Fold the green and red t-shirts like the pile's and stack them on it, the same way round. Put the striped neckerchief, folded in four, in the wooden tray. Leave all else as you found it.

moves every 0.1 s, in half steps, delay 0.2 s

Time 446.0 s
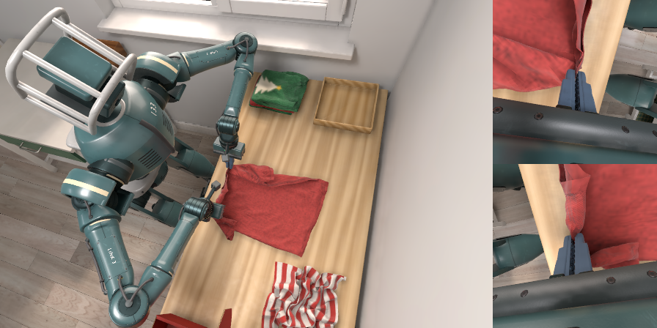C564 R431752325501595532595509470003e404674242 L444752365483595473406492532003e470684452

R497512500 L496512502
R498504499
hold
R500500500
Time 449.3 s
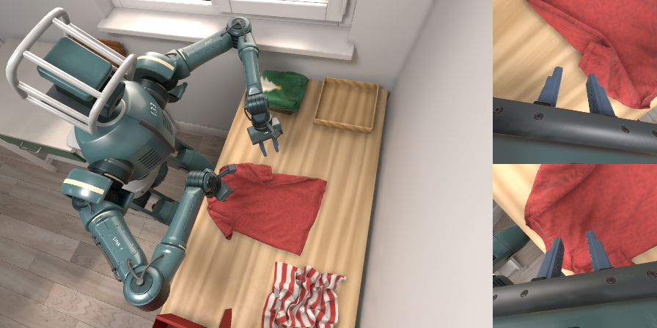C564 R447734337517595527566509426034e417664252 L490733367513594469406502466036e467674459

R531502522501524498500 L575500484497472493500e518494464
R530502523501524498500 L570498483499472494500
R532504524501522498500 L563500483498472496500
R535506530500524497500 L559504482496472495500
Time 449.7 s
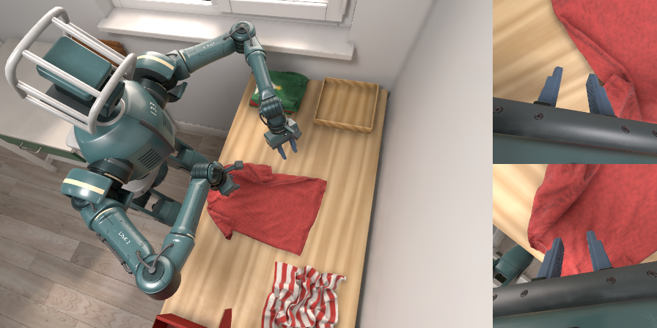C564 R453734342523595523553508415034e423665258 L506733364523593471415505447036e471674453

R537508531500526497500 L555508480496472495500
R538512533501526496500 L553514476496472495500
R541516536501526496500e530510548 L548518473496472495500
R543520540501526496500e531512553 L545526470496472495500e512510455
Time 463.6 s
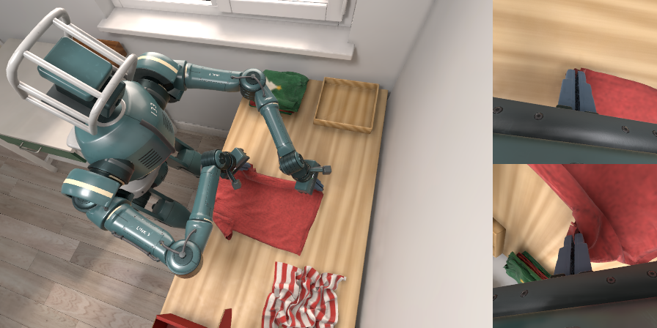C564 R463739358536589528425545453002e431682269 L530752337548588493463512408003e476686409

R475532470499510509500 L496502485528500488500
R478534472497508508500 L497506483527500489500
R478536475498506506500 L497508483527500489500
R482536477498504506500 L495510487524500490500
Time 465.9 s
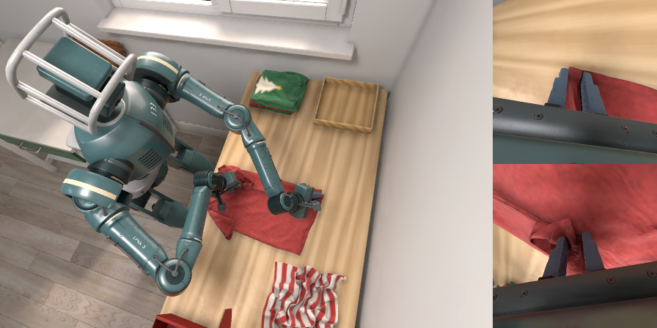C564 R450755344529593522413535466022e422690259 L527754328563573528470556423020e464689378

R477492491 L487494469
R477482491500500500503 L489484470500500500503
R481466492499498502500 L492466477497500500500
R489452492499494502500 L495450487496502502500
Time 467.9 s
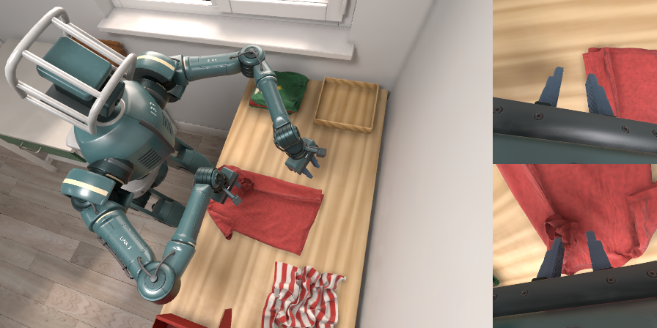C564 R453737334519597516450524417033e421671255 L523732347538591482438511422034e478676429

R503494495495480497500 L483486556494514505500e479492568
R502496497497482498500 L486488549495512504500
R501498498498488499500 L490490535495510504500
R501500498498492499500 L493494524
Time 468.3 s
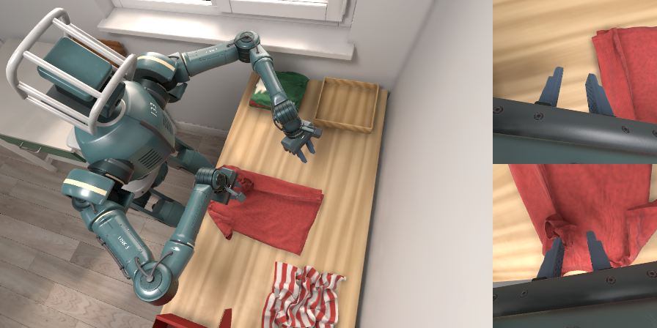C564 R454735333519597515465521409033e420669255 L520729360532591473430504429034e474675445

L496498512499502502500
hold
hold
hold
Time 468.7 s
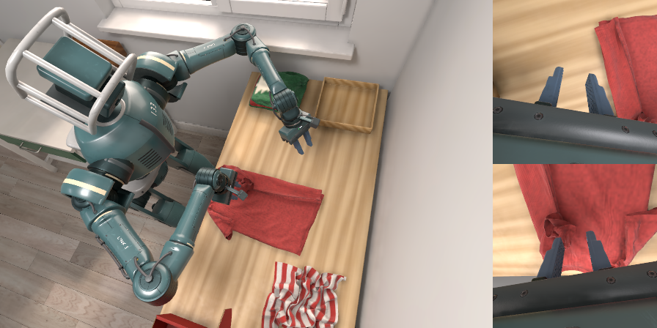C564 R455735333519597516471521406033e420668255 L519727366529591469426501433034e471675452

R501502508497498500500
R505504518496498502503
R509508526495498504500
R512512532494496505500
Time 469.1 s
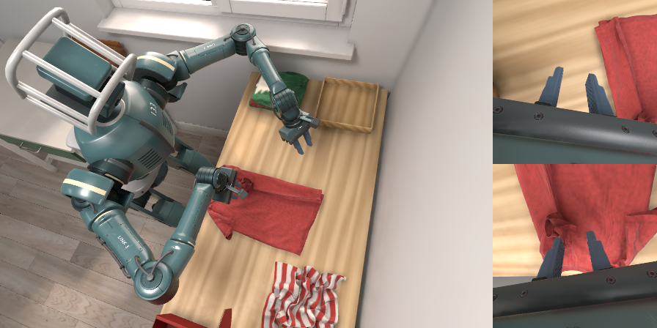C564 R455735334519597515472519406033e421668255 L518727366529591469426501433034e471675452

R511518537491494506500
R511522540490494508503
R511524537490494508500
R512524532491494506500
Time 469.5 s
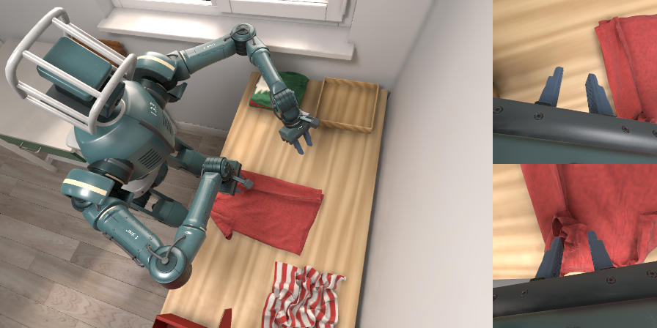C564 R457738341514599510475513404039e428669264 L519727366529591469426501433034e471675451

R510528531494496505500
R508532530
R507538525499498502500
R506540519
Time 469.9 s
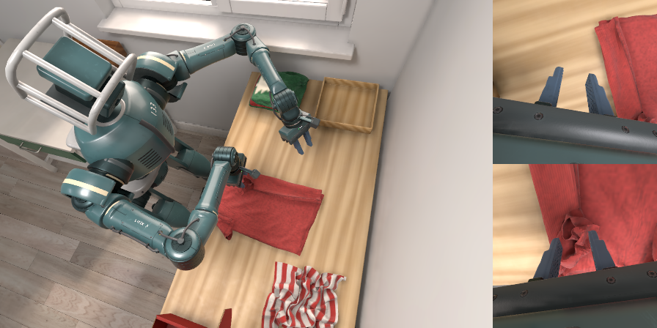C564 R460744348509600504477506403039e435672274 L519727366529591469426501433034e471675451

R503538509
R500532503501500498500
R500524500
R501516498500500500494
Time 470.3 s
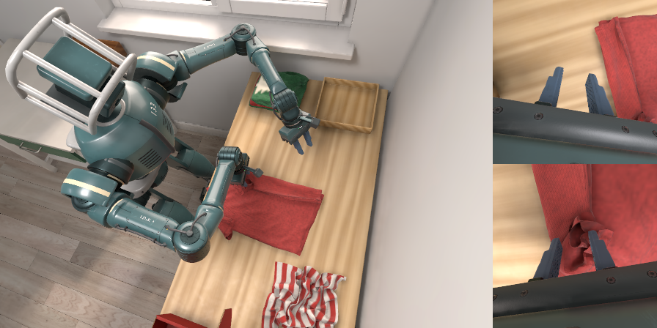C564 R461752351508600504478506403039e437677279 L519727366529591469426501433034e471675451

R500508497
R497502493500500500490
R497500491501500498490
R499500492501500498490
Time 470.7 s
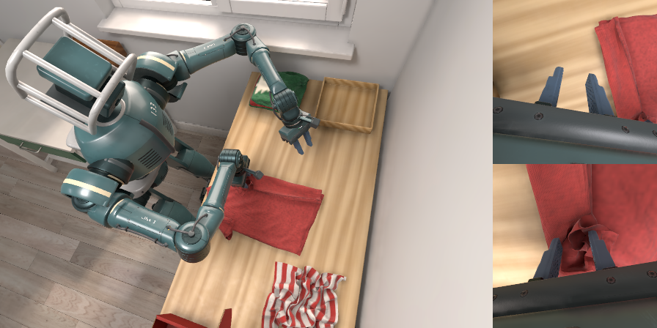C564 R461755350508600504478506403039e437679279 L519727366529591469426501433034e471675451

R499500492500500500490
R497500493499500502490
R497500493500500500492
R499500494500500500492
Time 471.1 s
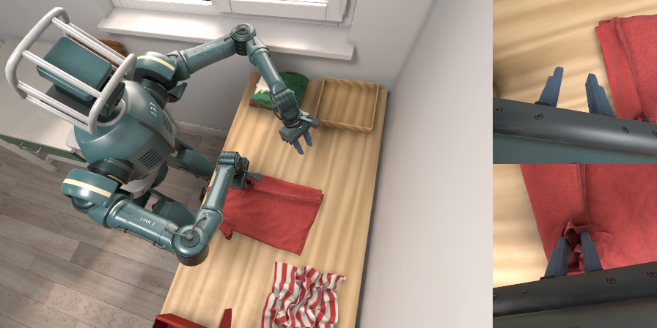C564 R460755349509599505478506403017e436679278 L519727366529591469426501433034e471675451

R500500497500500500496
R500500497
R500500497500500500495
hold
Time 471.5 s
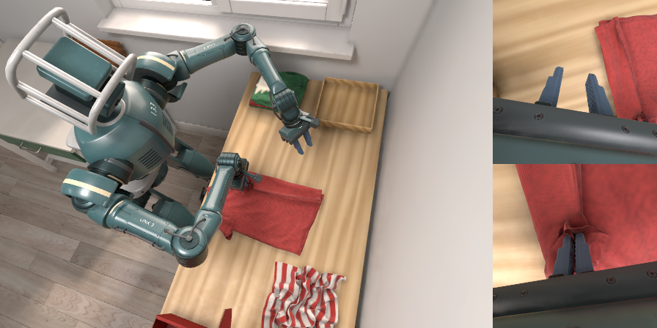C564 R460755348509600505478506403005e436679277 L519727366529591469426501433034e471675451

hold
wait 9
R500492497503502500500
R497482493507502497500
R497474491512504496500e484484467
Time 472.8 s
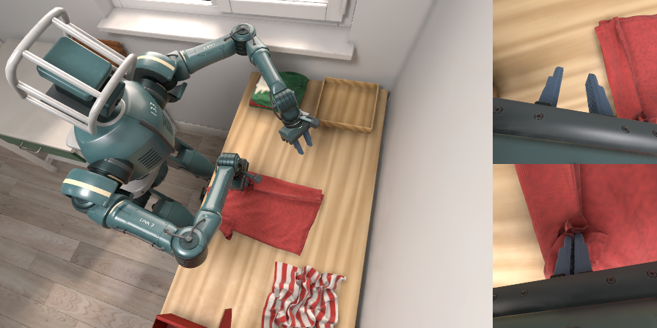C564 R460755347509600505478507403002e436679276 L519727366529591469426501433034e471675451

R495474489515506496500
R493480485518506495500
R493488483519506497500
R490494479522508496500
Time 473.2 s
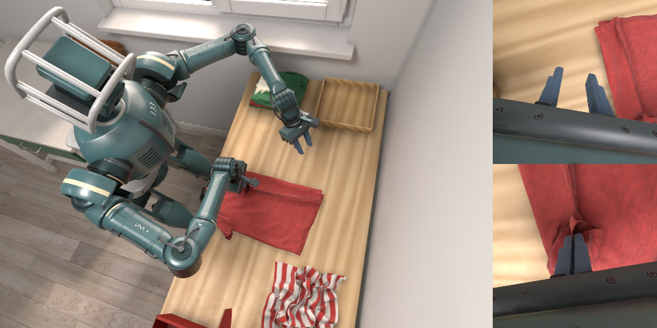C564 R459750345512598513475516405002e433676270 L519727366529591469426501433034e471675451

R490500476522508496500
R488506475522508496500
R489508473522508496500
R488512475524506497500
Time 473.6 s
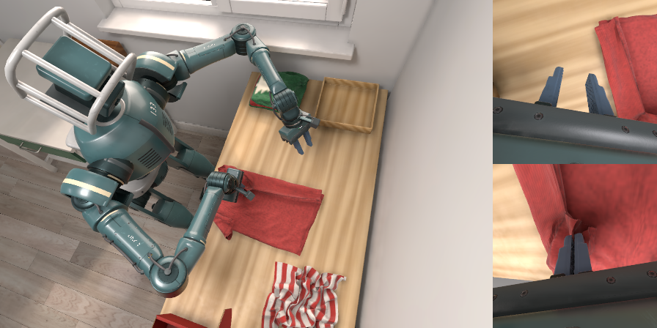C564 R457749341516595528470532410002e424679259 L519727366529591469426501433034e471675451

R489516478524506497500
R489520480521506498500
R491522484517504497500
R494520488512502496500
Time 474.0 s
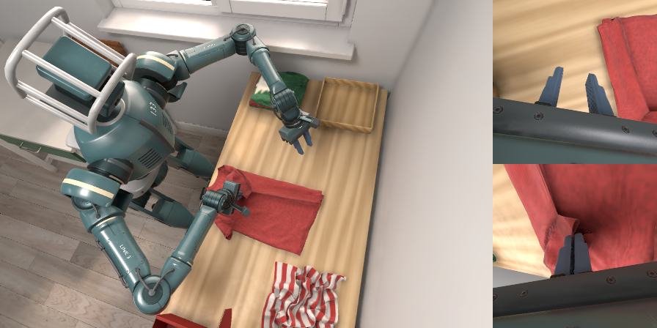C564 R454752336521588543467547418002e412683249 L519727366529591469426501433034e471675451

R496514492508502499500
R498506496
R501502498
hold
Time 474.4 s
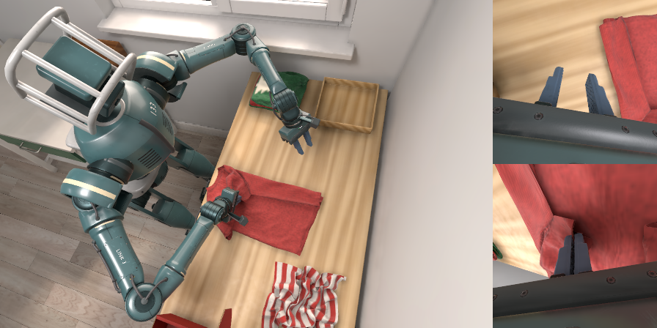C564 R453755333523584549466554423002e405687245 L519727366529591469426501433034e471675451

hold
R503500507
R504498512
R504498515
R502498514501500498510e515498510
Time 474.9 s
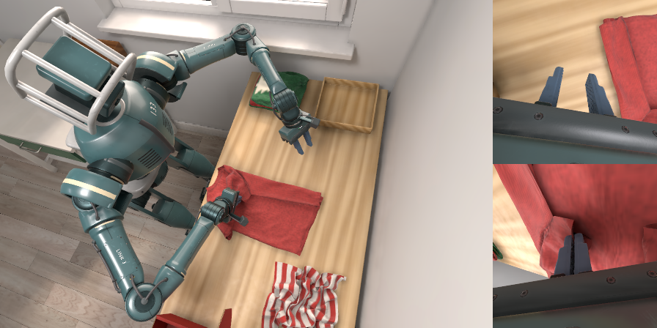C564 R454755334523584549466554423002e405687245 L519727366529591469426501433034e471675451

R500498507501500498506
R500498497500500500508
R499498494 L500498500
R497498493500500500508
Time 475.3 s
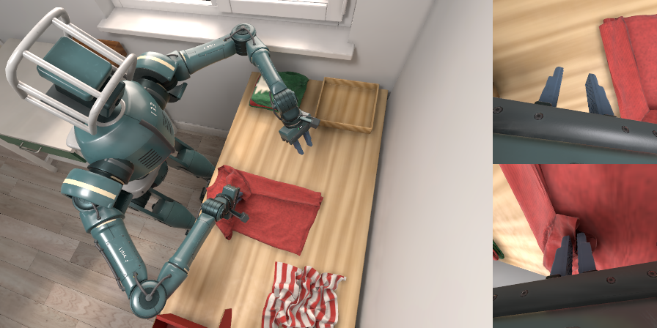C564 R454755336523584550467555423006e408687246 L519727366529591469426501433034e471675451

R497496493
R496496492500500500503 L499500502
R493498485 L487500505
R490498476500500500503 L472498509
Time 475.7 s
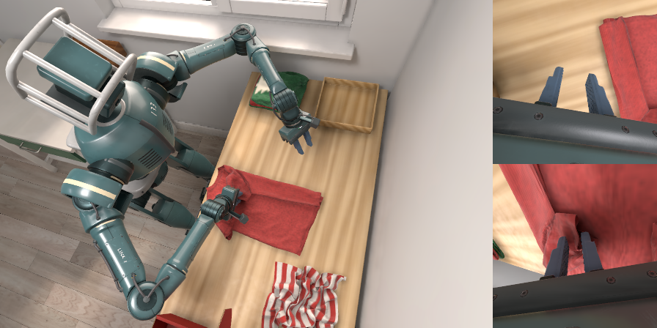C564 R454754335523584549467555423020e407686245 L519727366529591469426501433034e471675451

R490490476 L452498513500502503500
R493480483 L438500513501502506500
R495466487 L426502512503500509500
R498456486497500500504 L421502508505500511500
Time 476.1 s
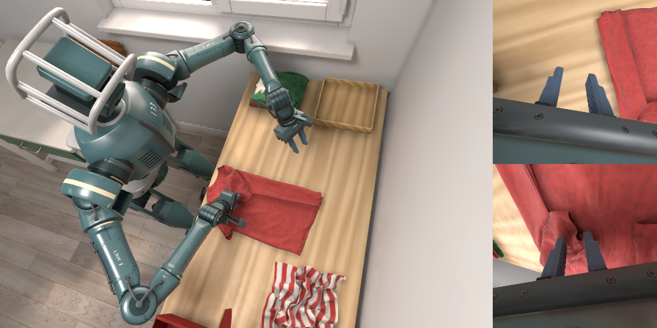C564 R452753331524584550467555423026e402685243 L513727367528591469426501433034e470675455

R506458477491502499500 L423502502503502509500
R519466462485504497500 L428504501503504507500
R536470445481504496500 L432506496503504507500e499492502
R551472433480504498503 L434506490503504507500
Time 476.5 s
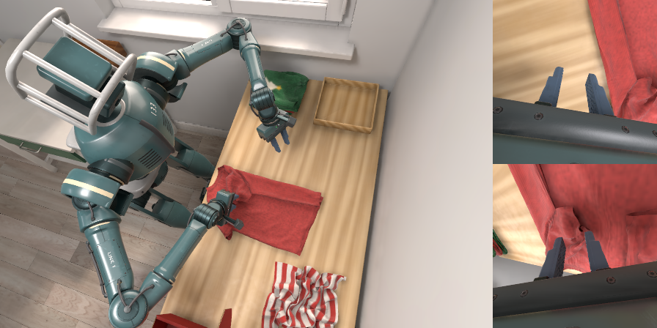C564 R452745327524585547466553422030e399681240 L497727369523593471425497434034e467675459

R563476427480502498500 L437506485503504507500
R570482424480502498500e512472504 L441510483504502508500
R571488430481504496500e517478507 L446510477503502507500
R569492436481504496500e522486510 L449510472501502506500
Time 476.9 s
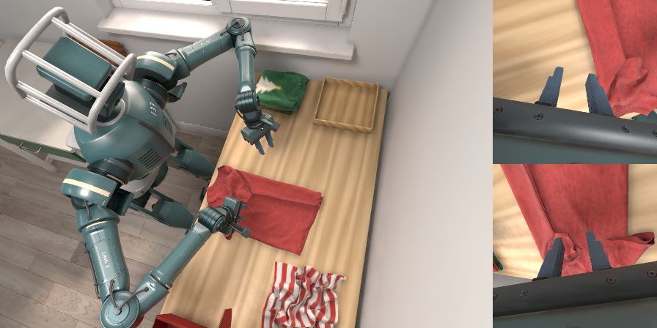C564 R461739314527590534465542416033e399675240 L482728368518594472424496436034e468674459

R573498441479504495500e530490516 L449510462500502503500
R580502444479502495500e538492522 L448510449
R585504445479502495500e544494528 L447512436500500497500
R584504446479502495500e544494531 L447512429
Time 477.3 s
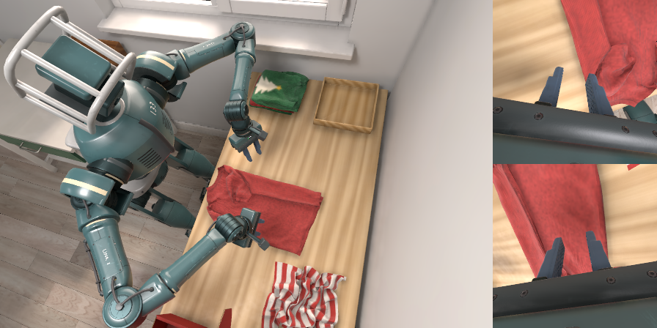C564 R477737300530593520464530412033e404671242 L471730362514595474423494436034e471675452

R576506453479502495500 L449512423500500497500
R565504462482502495500 L457510419
R547508474483502496500 L464514419500500497500
R531510483486502495500 L470518421498500496500e501510403
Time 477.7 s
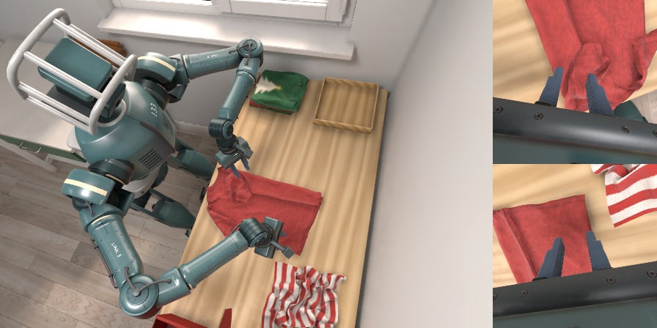C564 R494739288533594505464517408033e414670249 L459733347516595474423495436034e477678433

R518512491490502498500 L473520423498500496500e495508409
R513514492494502498500 L476522422501500496500
R510516492496502499500 L478524424501500496500
R509518494496500499500 L478528424499500494500
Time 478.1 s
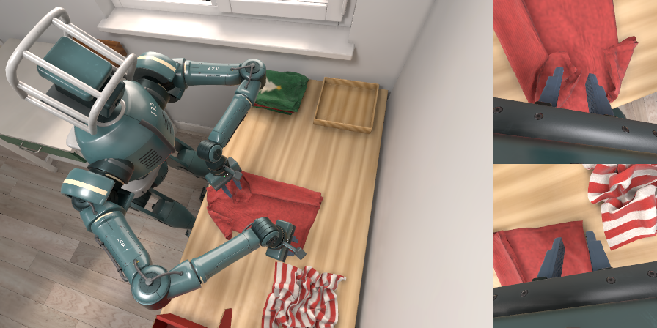C564 R502740284535594495463509408033e419670253 L452736330518595473423496436034e478680412

R507522497494500498500 L478530424499500494500
R506524499 L480530423501500496500
R504522498497502498500 L484528433501500496500
R502518497 L486524444
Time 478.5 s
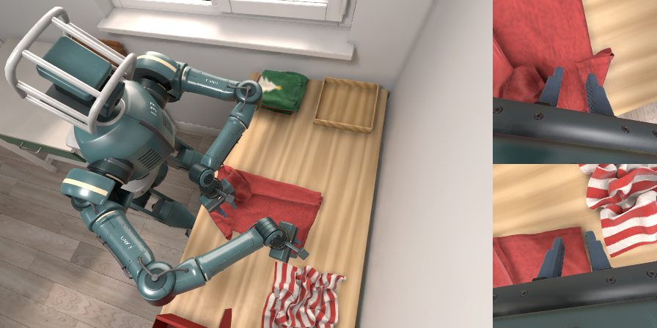C564 R504745283535593491462506408033e421672255 L447742314521594474423500436034e473684393

R500514500497500500500 L490518459500500497500
R502510501497500500500 L492512473
L495506487498500499500
R500500500
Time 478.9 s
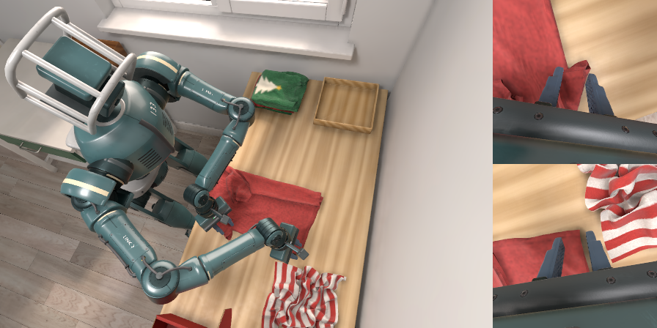C564 R504749282536593489462504408033e422674256 L443747301523594475423502436034e467687381

hold
L502500501
R500502500 L502502501500500500503
R500512500 L497512500
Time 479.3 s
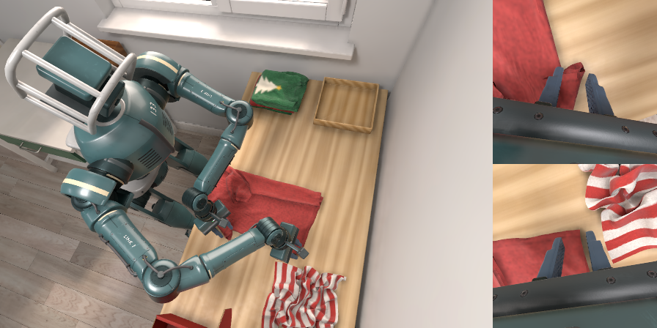C564 R504749282536593489462503408033e422674256 L443748300524594474423502436034e466687380

R500524500 L494522501
R498528499 L492528501500498500500
R498528499 L492530501
R500528500 L492530501
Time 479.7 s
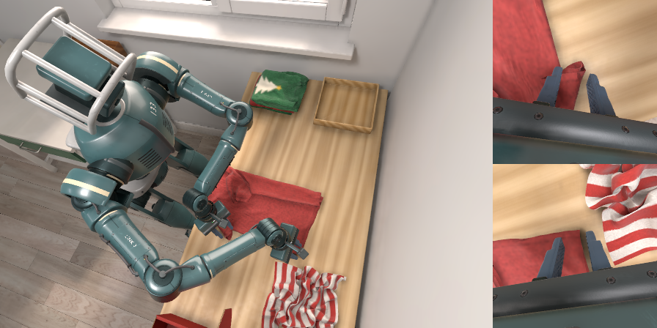C564 R504752282536593489462503408033e422675257 L442751300524594474423502436037e465689380

R499528502 L492526501
R499520502 L494518501
R500510500 L497510500
R500506500 L500504500
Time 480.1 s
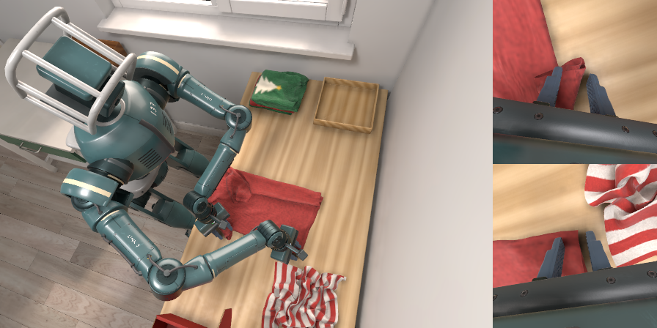C564 R504758282536593489462503408033e423679257 L440757300524594474424502435037e464692379

R500506500 L500504500
R500508500 L500506500
L500506500
L500506500
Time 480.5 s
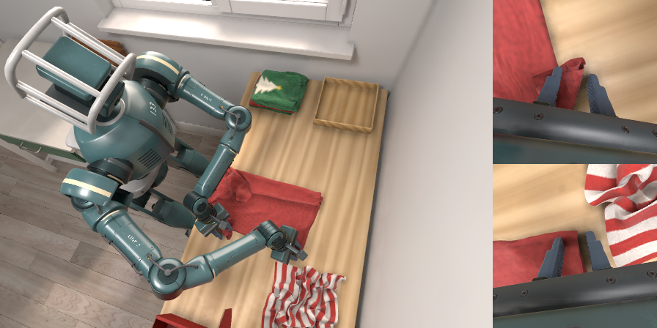C564 R504759282536593489462504408033e423679258 L440758300524594474424502435037e464693379

R498508499500500500497 L500506500500500500496
R500508500 L502506501
R500508500499500502497 L503504502500500503495
R499508502
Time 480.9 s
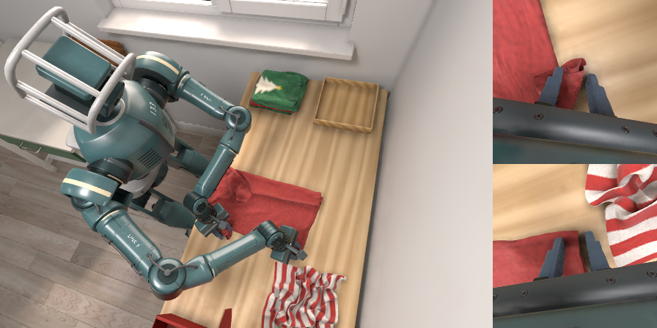C564 R504759283537592489462504408030e423680258 L440759300525593474424502435034e464693379

R499508502499500502497 L503506502499500502495
L502506504500500500500
R499508502 L502506504500500500497
R500508503 L505506503
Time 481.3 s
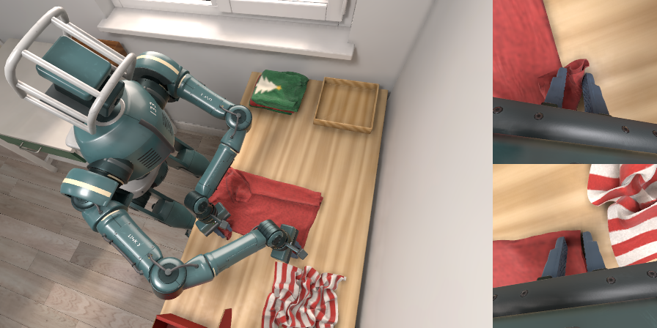C564 R505759283537592489462504408024e423680258 L441759301524593474424502435025e464693380

R500508503499500502494 L505504503500500503497
R500506503
R500508500500500503497 L503506502502500501497
R499508502 L505506503
